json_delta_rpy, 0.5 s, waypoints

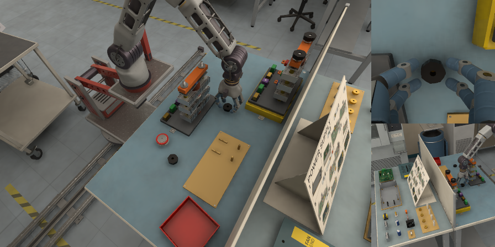R 830 64 30, 0 0 -100, 100 -1 0, 40, tips 18 -28 147, 18 27 147, -18 28 147, -18 -28 146. Camera 1057 -511 766, -37 44 -82, 83 56 -8

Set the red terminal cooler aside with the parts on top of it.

{"arm": {"position": {"x": -23.4, "y": -18.2, "z": 186.4}, "rotation": {"roll": 0.0, "pitch": -0.2, "yaw": 0.0}, "grip": 0.52, "thumb": {"thumb_x": 0.0, "thumb_y": -13.2, "thumb_z": -0.1}, "index": {"index_x": 0.0, "index_y": 13.3, "index_z": 0.0}, "middle": {"middle_x": 0.0, "middle_y": 13.1, "middle_z": 0.0}, "ring": {"ring_x": 0.0, "ring_y": -13.2, "ring_z": 0.0}}}
